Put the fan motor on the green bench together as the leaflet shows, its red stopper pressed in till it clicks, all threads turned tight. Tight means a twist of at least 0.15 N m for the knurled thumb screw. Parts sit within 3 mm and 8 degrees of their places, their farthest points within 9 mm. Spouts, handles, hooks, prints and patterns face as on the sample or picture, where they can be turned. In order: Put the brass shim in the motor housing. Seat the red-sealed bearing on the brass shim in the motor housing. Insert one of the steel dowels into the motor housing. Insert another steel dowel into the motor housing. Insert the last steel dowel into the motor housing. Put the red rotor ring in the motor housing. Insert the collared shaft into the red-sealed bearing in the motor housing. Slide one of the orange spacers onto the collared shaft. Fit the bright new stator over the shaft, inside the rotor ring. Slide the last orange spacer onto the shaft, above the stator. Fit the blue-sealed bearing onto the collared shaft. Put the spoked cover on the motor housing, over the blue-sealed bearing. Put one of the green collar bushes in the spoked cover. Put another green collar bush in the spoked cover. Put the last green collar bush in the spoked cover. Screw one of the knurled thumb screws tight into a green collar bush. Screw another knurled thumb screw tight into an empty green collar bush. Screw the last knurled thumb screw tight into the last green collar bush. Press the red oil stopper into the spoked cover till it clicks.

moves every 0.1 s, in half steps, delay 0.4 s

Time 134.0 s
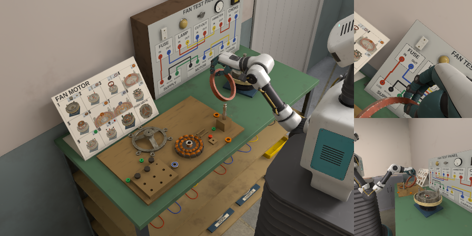C542 R534717565452580535436441548003t515536624i524553624m506555624r490543556l478541551e614746495

R562460575503532499500
R558460578504530500500
R557460579504530500500
R557460579504530500500
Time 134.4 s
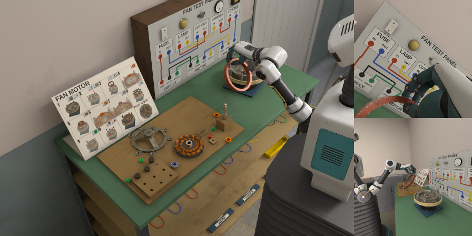C542 R552710576463581546448441562003t516535624i528552624m505554624r490543556l478541551e626744506

R556462577506530501500i491483491
R552470572508528502500
R548482563508524502500
R531500540503516502500
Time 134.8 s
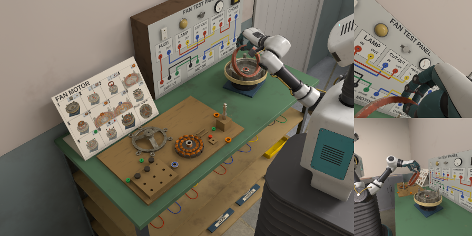C542 R564703593472579554463439570003t516536624i528552624m505554624r490543556l478541551e637735519

R517510518502508501500
R503510502
hold
hold
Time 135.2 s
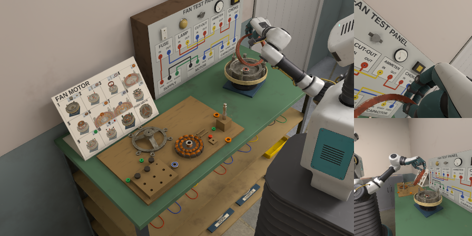C542 R574699608481576562477435572003t517536624i524554625m505554624r490543556l478541551e643728527

hold
hold
R499500502492502498500t506543475i496482491
R496510510486502496500
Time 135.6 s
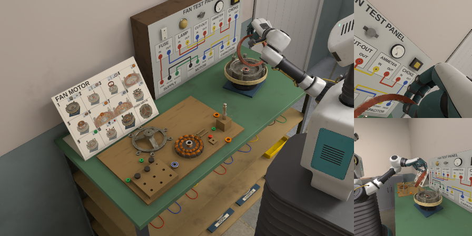C542 R576701610482575563479434572003t517536624i524554624m505554624r490543556l478541551e645727526

R492524521475500494500
R489534529469500493500
R490538531466500491500
R489540533464500490500t505542474m500485491
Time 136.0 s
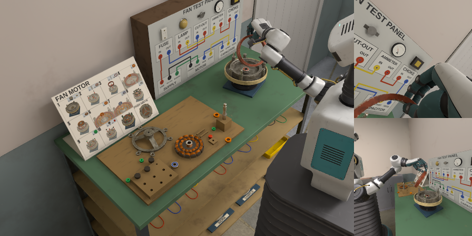C542 R575702611483577561479437574003t516536624i522554625m505554624r490543556l478541551e644727527

R489540533463500491500
R489540533463500491500
R492540533466500491500
R491540534466500491500
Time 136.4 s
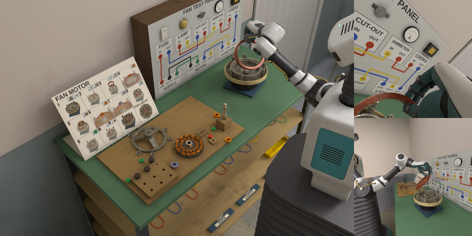C542 R574710616487588546476452584003t516536624i521554625m505554624r490543556l478541551e635726529

R491544534466500491500
R488542530467500492500t505542475i498482491
R491540518475500494500
R496534507486500496500
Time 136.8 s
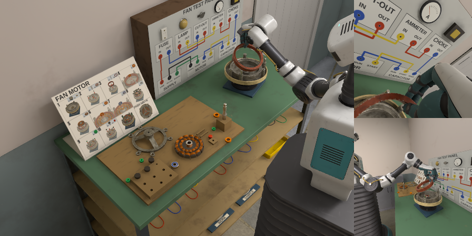C542 R572721623494598520473479594004t516536624i521554625m506555624r490543556l478541551e623720533

R503528499
R502518497
R502510497
hold
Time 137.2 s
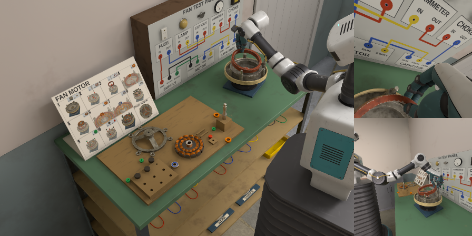C542 R569732629499600500472500596003t515536624i524554624m507555624r490543556l478541551e611711537

hold
hold
R499502497
R498510496
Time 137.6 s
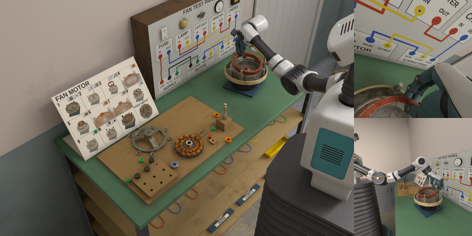C542 R570736629500600500472500596003t514536624i524554624m507556624r490543556l478541551e610712536

R498516496
R499516497
R499514497
R500512496
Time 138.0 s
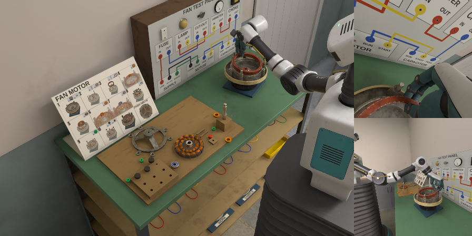C542 R569737629500600500472500596003t514537624i524554624m507556624r490543556l478541551e610712536

R500510496t507540476m498482490
R500510496
R500512496
R500518496
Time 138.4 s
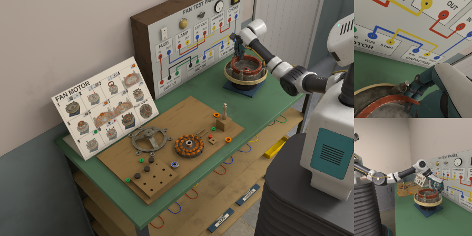C542 R569741629500600499472501596003t514538623i524554625m507556624r490543556l478541551e610712536

R500524496t508539476i495481490m499481489
R501528494
hold
Rt506538478
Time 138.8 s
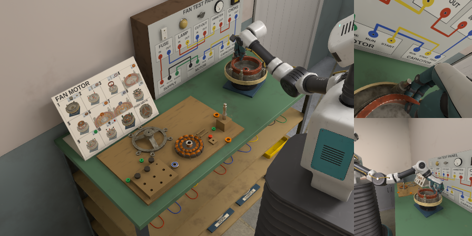C542 R569743629500600500472500596002t514538623i524555625m505556625r490543556l478541551e610713535

hold
hold
R502522497t505533483i497484493m498484491l500501500
R502516497t504528487i497487494m498486493
R501510498t504524490i497489496m500488495
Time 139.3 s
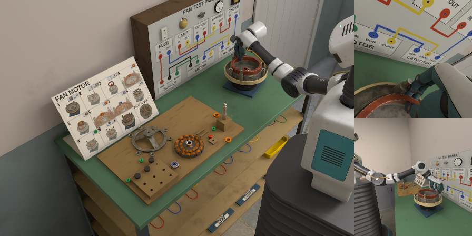C542 R569743629499600501472499596002t514538623i524555624m507556624r490543556l478541551e610713535

R499506497t503518493i497492497m502491496
Rt501506498i500497499m498497499
R500506496t500499500i501501500m498500500
Rt500498500i501503500m498503500
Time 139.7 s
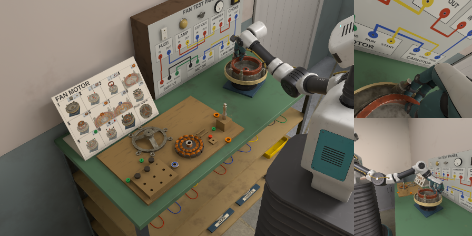C542 R569743629499600501472499596002t514538623i525554624m503556624r490543556l478542551e610713535

Rt500496500i501505500m498505500
Rt501495500i500507500m500509501r500498503l500500502
Ri500508500m501511502r500499503l501498505
Rt501498501i499507501m502511503r500498507l501497506
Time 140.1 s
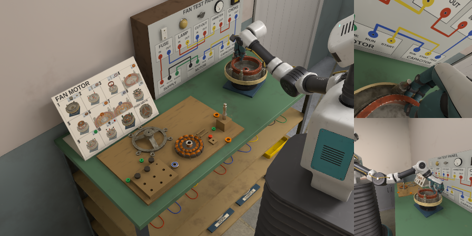C542 R569743629500600500472500596005t514535624i524555625m504556625r490543556l478542551e610713535

R500498496i499502501m504511504r500499505l500499503
R499484497i499499501m502499501r500500504l500500502
R500468496m501496500r500500502l500500502
R504452490m500495499r500500502
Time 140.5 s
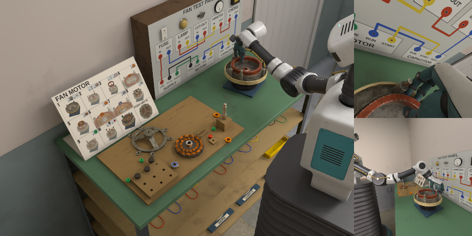C542 R569743629500600500472500596014t514531624i525561625m503558623r490542558l478542552e610713535

R506446478t500506500i500494500m500494500r500499502l501499502
R516460451t500505500m500494500
R525482421t500505500i500493500m500494500
R530496398500500500500t500505500i500493500m500494500
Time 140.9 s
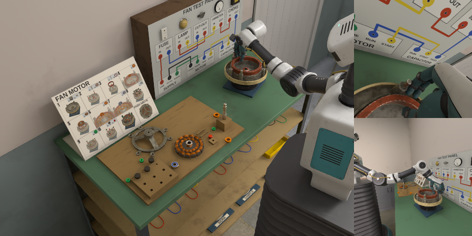C542 R569742629500600499472501596021t515530625i524564626m506567626r490541564l478540557e610713535

R532498391t500505500i500493500m500494500
R530498398t500505499i500494499m500494499
R526500412t500505500m500495499
R517508438t500505499i499496499m500497499
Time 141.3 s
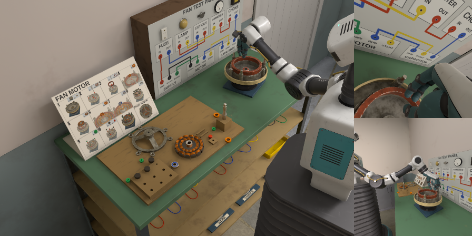C542 R572734621500600500473500596009t515535625i524558626m506559626r490540566l479539560e617718534

R510518464t501510497i498495498m499496498r500500498l500500498
R503522483t501512495i498494497m499495497r500500497
R500522493t501504499i500498499m500498499l501500497
R500520496r500500497
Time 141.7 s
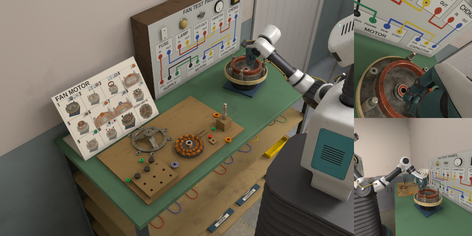C542 R578734601500600501473499596000t515540624i524551625m506552625r490540566l479539560e634727528

R501520494t501503499r500500497l500500498
R501522494r500501498l500501498
hold
Rr499501499l500501499
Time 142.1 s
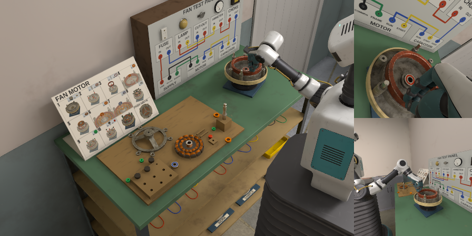C542 R579738596500600500473500596000t515543624i523550625m506551625r490540564l479539558e639729526

hold
hold
R499514497
R499508497
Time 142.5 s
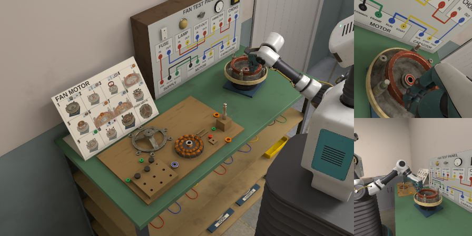C542 R579739596499600502473498596000t515541624i524549625m506551625r490541561l479540555e640729526

R498502499
R498494499
R499482497
R498468496
R493454489500492500500
R488448481500480500500
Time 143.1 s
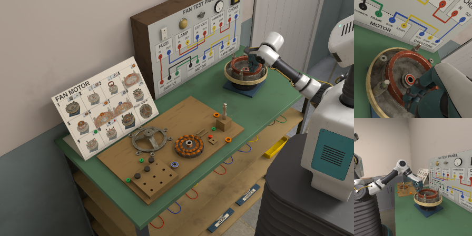C542 R579739596499600500473500596000t515541624i524549625m506551625r490541560l479540554e640729526

R483460471502470501500
R479476466501464503500
R476490462501460503500
R475494461501458503500
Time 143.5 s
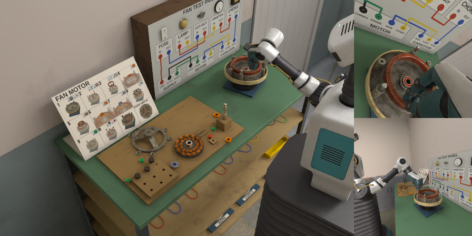C542 R579734596500600499471501596000t515542624i524550625m506551625r490541560l479540554e638727528

R475496461501460503500
R475496461501460503500
R474496463501460503500
R474496463501460503500
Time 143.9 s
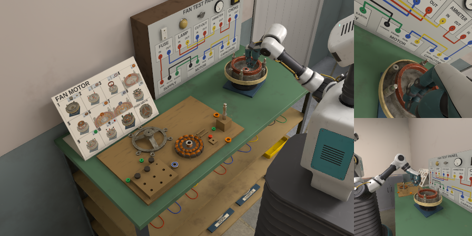C542 R575729590499600500449499586000t515542624i524550625m506551625r490541560l479540554e643724530

R475496461502460501500
R475496461502460501500
R475498461501460503500
R474496463501460503500
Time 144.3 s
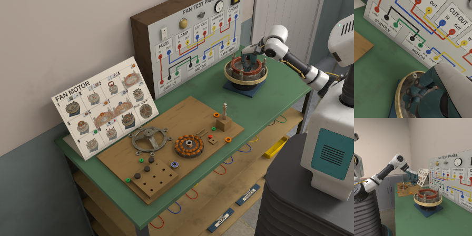C542 R570728582497600500427498568000t515542624i524550625m506551625r490541560l479540554e647723530

R474496463501460503500
R474496463503460502500
R478496468503466502500
R483496473502472501500
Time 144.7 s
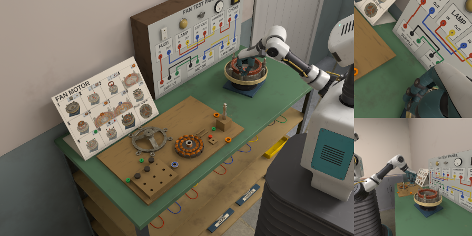C542 R565728575496600500411497545000t515542624i524550625m506551625r490541560l479540554e648722531

R492498483500484500500
hold
R499496497
hold
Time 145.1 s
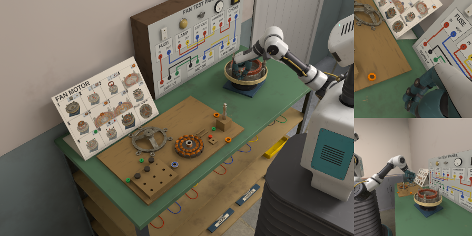C542 R560728568495600501402495519000t515542624i524550625m506551625r490541560l479540554e645723530

hold
hold
hold
R499498497
hold
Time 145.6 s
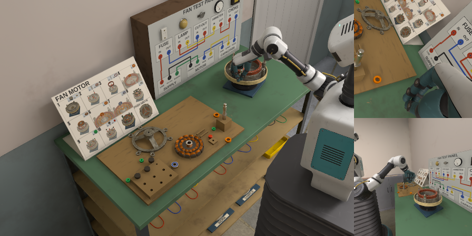C542 R559728566495600500401495512000t515542624i524550625m506551625r490541560l479540554e643723530

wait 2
Rt500502499i499501500
Rt500490502i501513503m499494494r500500501l500500501
Rt500476504i499531504m498487476r500500502
Rt499462502i495545500m499490460r500499503l500500502
Rt501458497i492539496m500500460r500499503
Ri493523495m501504478r500499503l500500502
Rt500483496i495511496m501503493r500500502
Ri498504498m501502497r500500502l500500502
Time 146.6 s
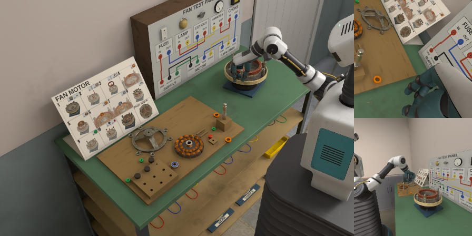C542 R559728566495600500401495512016t515526627i524573629m505539608r490541562l478540555e643724530

Rr500501501
hold
Rl501499501 B498502504
B490510517
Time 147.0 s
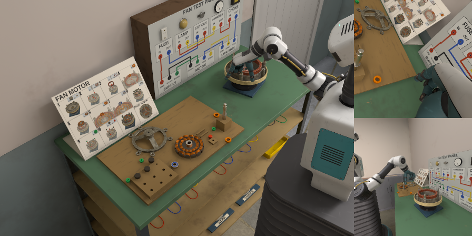C542 R559728566495600500401495512067t515490623i515602625m506542577r490540565l478540558e643724530

R499496494 B479520534
R498492487 B471527547
B469529550
B473525544
B482517529
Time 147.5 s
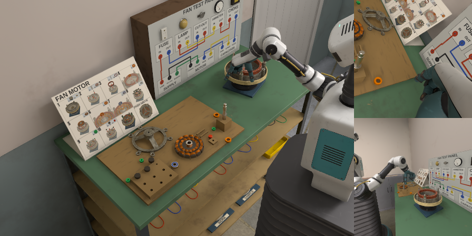C542 R556729564495600500401495510069t515488623i515601625m506544574r490540566l479540559e642724529

hold
hold
hold
hold
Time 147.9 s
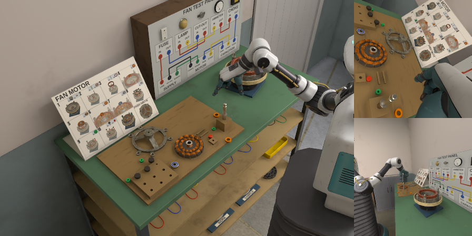C542 R542728537495600500400495497069t515488623i515601625m506544574r490540566l479539559e631724516

hold
hold
hold
hold
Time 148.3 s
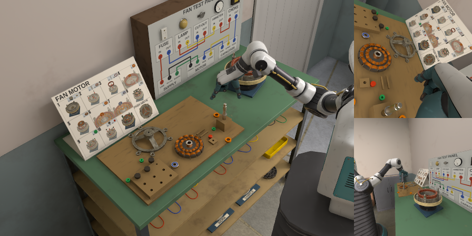C542 R540729536495600499400495495069t515488623i515601625m506544574r490540566l479539559e630723514

hold
hold
hold
hold
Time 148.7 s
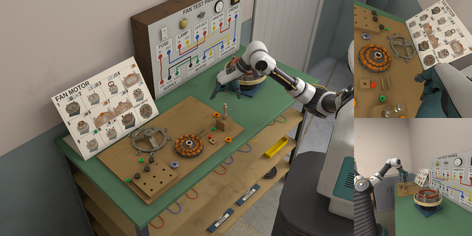C542 R540728535495600500400495495069t515488623i515601625m506544574r490540566l479539559e629724514

hold
Rt501514501i500491500
R502498497500498500500t501517501i500489500
Rt500514501i500489500
Rt500513500i500490500
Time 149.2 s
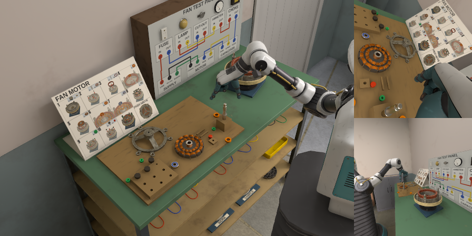C542 R540729535495600499400495495069t515488623i515601625m506544574r490540566l479539559e629724514

Rt500514500i500488500
Rt500513500i500489500
Rt500511500i500489500
Rt500509500i500488500
